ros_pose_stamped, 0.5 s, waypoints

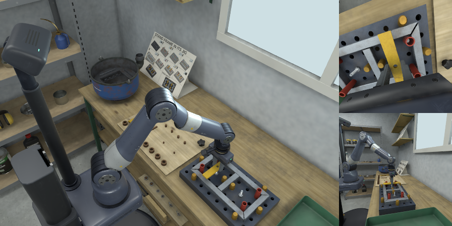R 507 -209 112, 0 0 -100, -1 100 0, 30. Base. Camera -157 -660 1169, 46 56 -68, 78 -63 1
pose: {position: {x: 0.5065, y: -0.2091, z: 0.1117}, orientation: {x: -0.003, y: 1.000, z: 0.000, w: 0.002}}
gripper: {position: 0.0298}
base: {forward: 0.0000, left: 0.0000, turn_left: 0.000}

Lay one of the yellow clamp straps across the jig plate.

pose: {position: {x: 0.5065, y: -0.2091, z: 0.0877}, orientation: {x: -0.003, y: 1.000, z: 0.000, w: 0.002}}
gripper: {position: 0.0000}
base: {forward: 0.0000, left: -0.0001, turn_left: 0.000}
